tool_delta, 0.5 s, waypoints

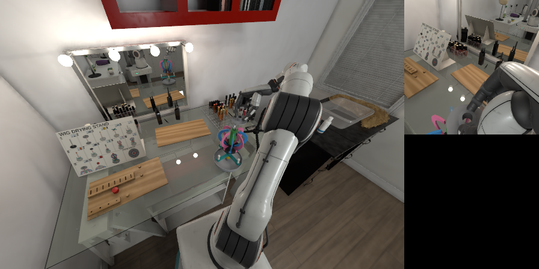R 206 430 593, -33 87 -37, -76 -1 65, 14, tips 22 42 176, 22 89 178, 9 64 89, -15 61 79, -32 60 72. Base. Camera 802, 0 69 72, 100 0 0

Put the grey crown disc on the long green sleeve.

R523500529499501500487t503530490i505472489m500500500r500500500l501500500 B500500500
